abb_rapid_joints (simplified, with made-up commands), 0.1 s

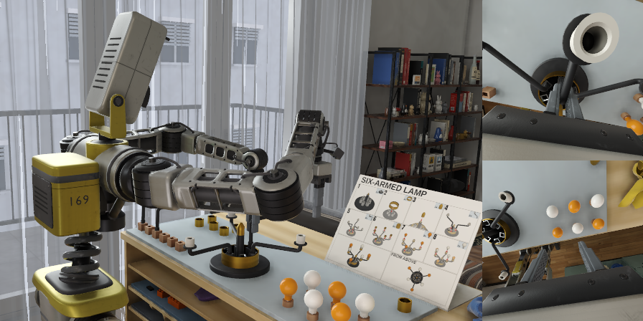R joints 97 70 -73 106 99 -112 36, 389 -350 268, 0 0 -100, 3 -100 0, 60. L joints 95 0 -101 69 -81 82 -111, 472 -54 125, 0 0 -100, 3 -100 0, 11. Torso joints 443. Base. Camera -500 -1215 613, 61 77 -18, 79 -62 3
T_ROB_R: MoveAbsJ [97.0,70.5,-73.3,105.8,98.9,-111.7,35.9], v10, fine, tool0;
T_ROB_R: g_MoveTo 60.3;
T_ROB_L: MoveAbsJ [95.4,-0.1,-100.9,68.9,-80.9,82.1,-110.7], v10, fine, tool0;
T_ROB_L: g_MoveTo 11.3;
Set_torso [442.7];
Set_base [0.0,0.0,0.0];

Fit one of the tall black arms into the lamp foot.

T_ROB_R: MoveAbsJ [97.0,70.4,-73.3,105.7,98.9,-111.7,35.9], v10, fine, tool0;
T_ROB_L: MoveAbsJ [93.5,-0.3,-102.1,68.7,-82.1,80.3,-110.5], v150, fine, tool0;
T_ROB_L: g_MoveTo 0.2;
